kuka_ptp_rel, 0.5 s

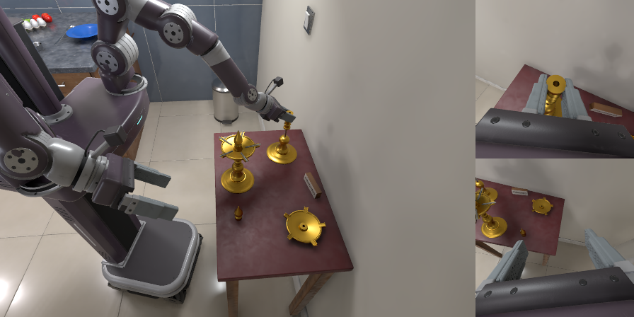R joints 30 -19 29 143 108 38 11, 366 -216 380, 74 24 -63, 51 -81 28, 94. L joints 5 20 81 43 56 -26 143, 604 317 204, 69 42 -59, 52 -85 0, 26. Torso joints 806. Base. Camera 554 -465 795, -12 66 -74, 98 19 1

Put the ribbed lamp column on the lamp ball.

R: PTP_REL {A1 0.12, A2 -0.05, A3 -0.01, A4 0.08, A5 -0.09, A6 0.07, A7 -0.02}
L: PTP_REL {A1 -0.01, A2 9.10, A3 0.88, A4 -7.45, A5 -4.04, A6 -1.55, A7 4.53}
L: GRIP(0.1)
